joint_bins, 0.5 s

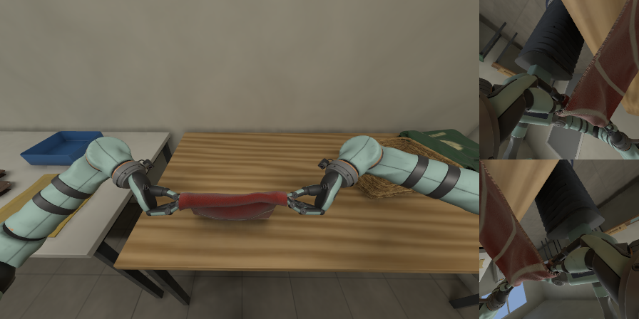R joints 68 75 -56 109 -48 87 -50, 393 -110 246, 0 100 0, -82 -1 -57, 0, tips 12 35 105, 18 40 105, 3 42 106. L joints 45 56 -18 108 -78 108 -37, 393 126 246, 1 -100 0, 82 0 57, 0, tips 10 -41 104, 19 -40 105, 3 -39 104. Torso joints 211. Base. Head 0 30. Camera 172 0 543, 77 0 -64, 0 -100 0

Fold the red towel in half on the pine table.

132 144 144 150 111 100 115 0 128 128 128 128 128 128 128 128 128 133 140 141 149 111 111 104 0 128 128 128 128 128 128 128 128 128 128 128 128 128 128 128
